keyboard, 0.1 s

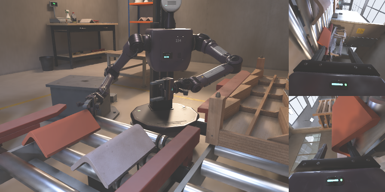R -287 428 1041, -6 0 -100, 0 100 0, 67. L 44 332 1094, -82 0 -57, 0 -100 0, 76. Camera 919, 0 31 95, 100 0 0

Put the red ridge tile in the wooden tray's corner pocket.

R> s1 x34
